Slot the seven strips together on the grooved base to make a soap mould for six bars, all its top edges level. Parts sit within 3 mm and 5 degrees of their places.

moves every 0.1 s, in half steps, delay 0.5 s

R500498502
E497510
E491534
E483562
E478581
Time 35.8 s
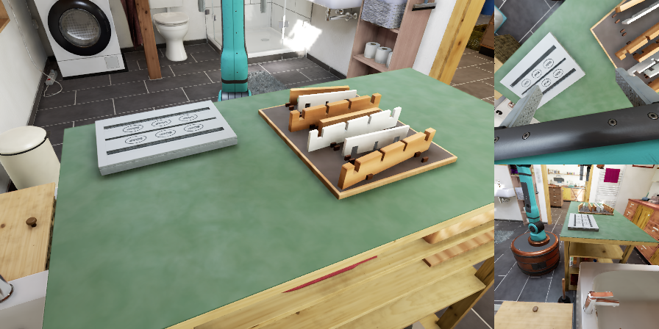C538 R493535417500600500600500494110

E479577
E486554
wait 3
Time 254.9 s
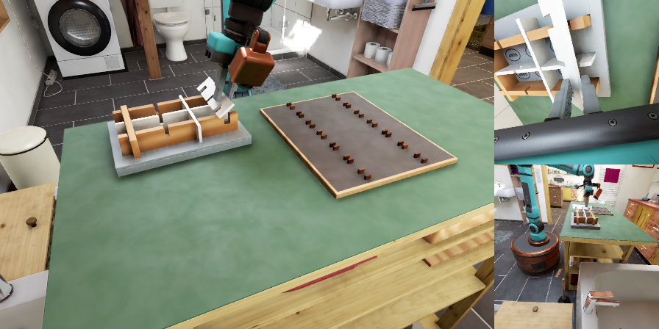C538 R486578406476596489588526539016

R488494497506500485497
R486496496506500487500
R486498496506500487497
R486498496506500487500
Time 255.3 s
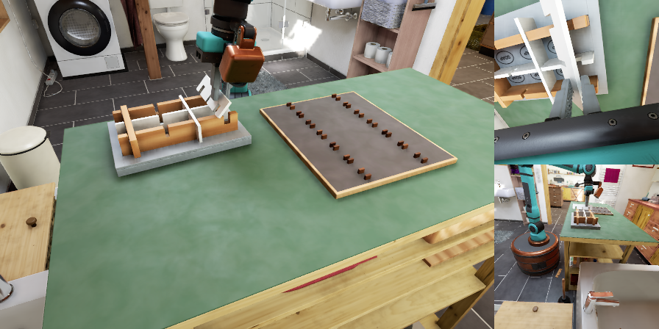C538 R485576405486599493590516540014

R486498496506500487497
hold
R496498500502500495500
hold
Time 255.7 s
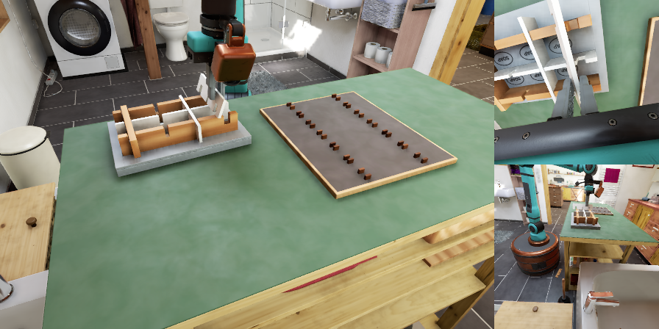C538 R483576404493600497591508540006

hold
R499496502500500500508
hold
hold
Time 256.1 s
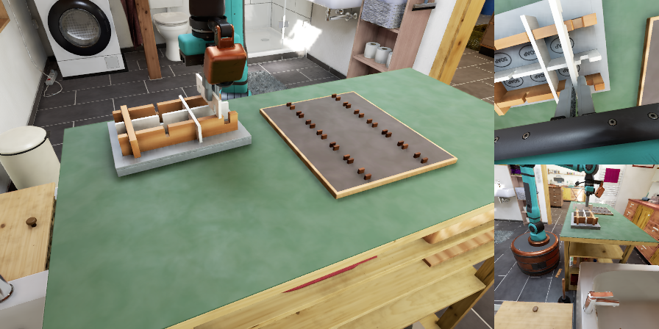C538 R481576404499600499591501541005

hold
R499498502500500500490
hold
hold
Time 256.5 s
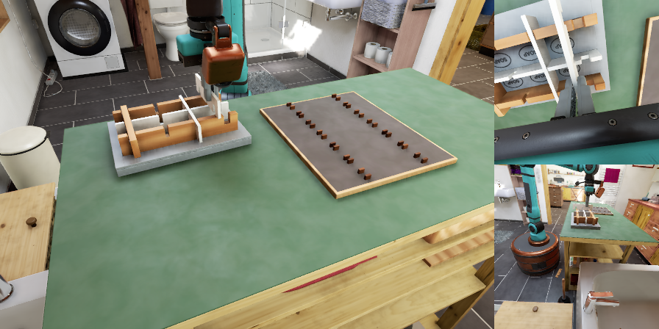C538 R481576404500600500591500540006

hold
hold
R501486503
R501472503
R501450503
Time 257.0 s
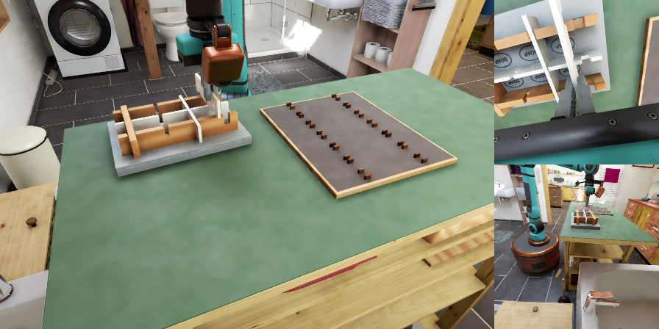C538 R481576404500600500591500540005

R499434502
R496434500
R489444495
R472470485
R450490474
R423508457
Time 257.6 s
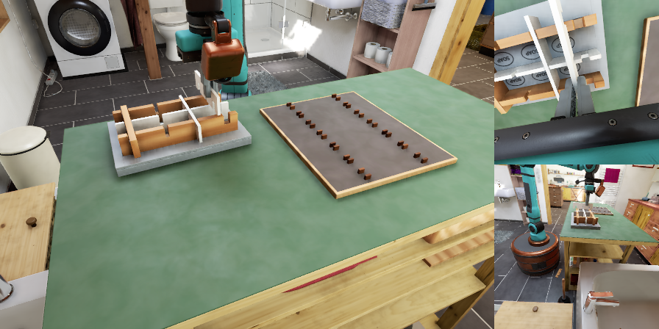C538 R481572404500600500591500540005

R403516448
R395524445
R401530447
R424534460
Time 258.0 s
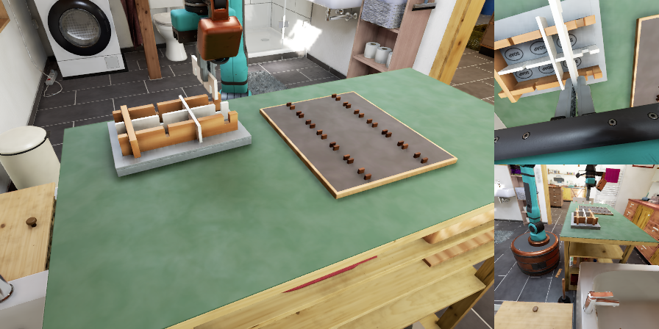C538 R479564403500600500591500541005

R450536476
R473530488
R489522495
hold
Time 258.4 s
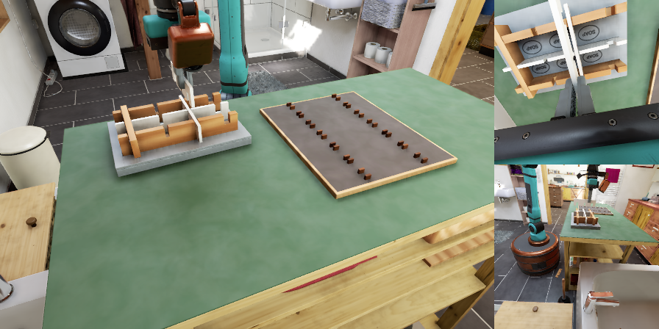C538 R465567395500600500591500540005

hold
R501500503
hold
hold
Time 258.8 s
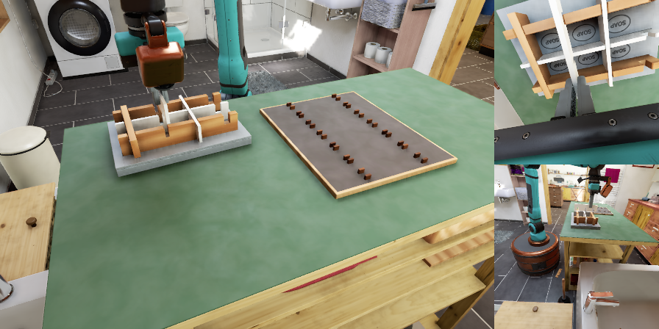C538 R457572390500600500591500540005

hold
hold
hold
R503498503
hold
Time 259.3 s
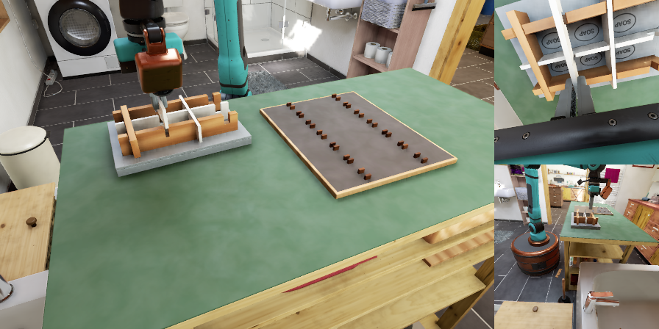C538 R457573390500600500591500540005

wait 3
R500500500
R500504500
R499508502
R501512503
R501512503
R501512503
R501512503
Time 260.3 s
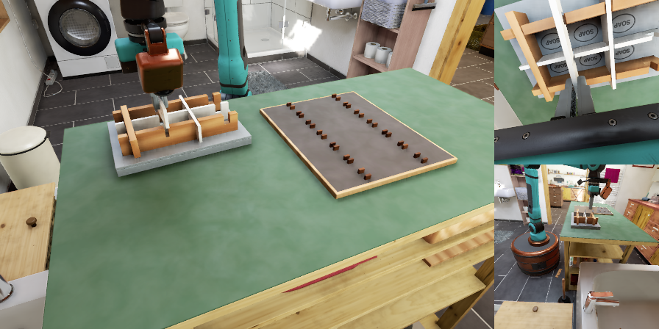C538 R457574390500600500591500540005

R501514503
R501514503
R501514503
R502514501
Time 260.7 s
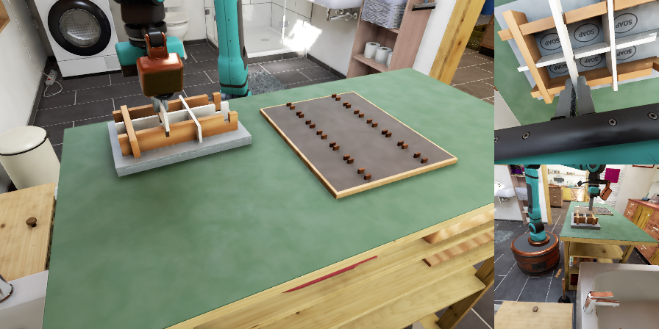C538 R457575390500600500591500540005

R500514500
R500514500
R499512502
R501512503
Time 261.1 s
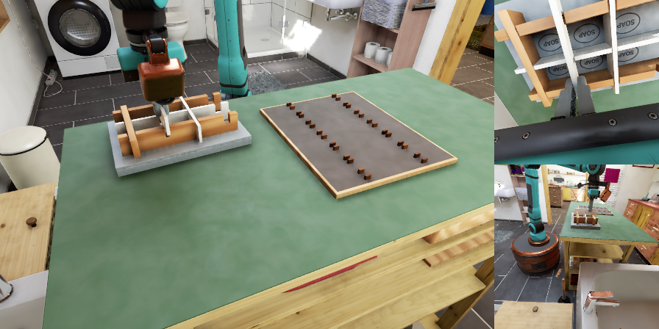C538 R457578390500600500591500540005

R501512503
R501514503
R501514503
R501514503
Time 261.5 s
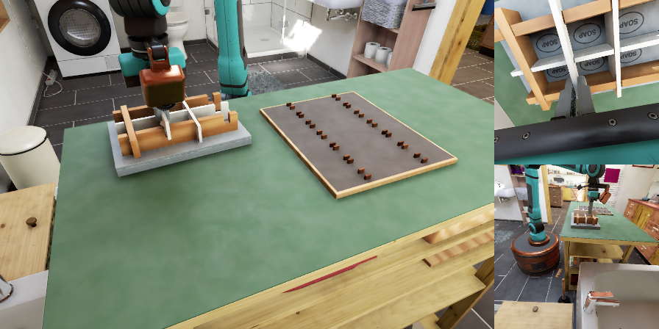C538 R457581390500600500591500540005

R501512503
R502512501
R502510501
R502508501
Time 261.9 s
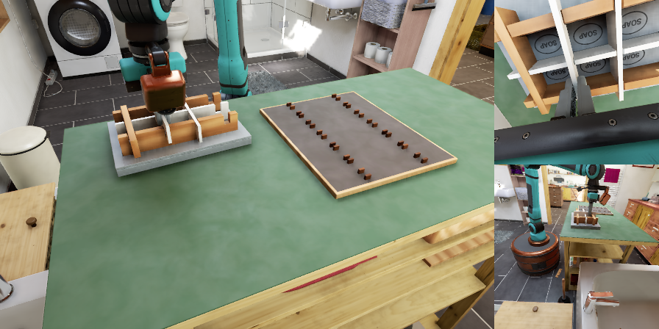C538 R457583390500600500591500540005

R501506503
hold
hold
hold
